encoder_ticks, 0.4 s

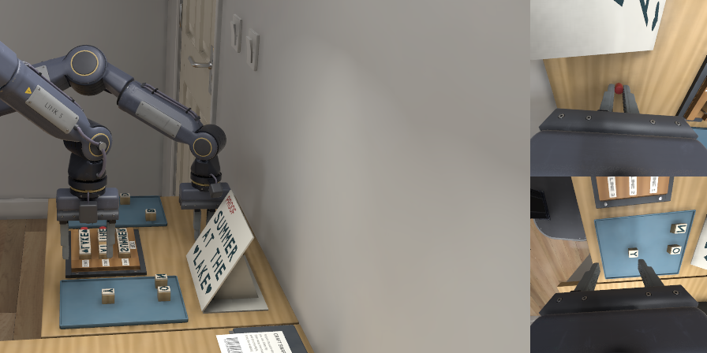R joints -10 36 8 106 -33 49 -59, 436 -112 111, 0 0 -100, 98 17 0, 70. L joints 4 70 15 49 -37 67 -62, 652 176 22, 0 0 -100, -99 -17 0, 15. Torso joints 498. Base. Camera 644 -1494 796, 8 93 -35, 100 -6 8
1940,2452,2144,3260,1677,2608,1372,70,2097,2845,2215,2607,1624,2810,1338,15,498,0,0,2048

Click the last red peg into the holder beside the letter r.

1940,2452,2144,3260,1677,2608,1372,70,2089,2816,2218,2620,1630,2828,1340,0,498,0,0,2048
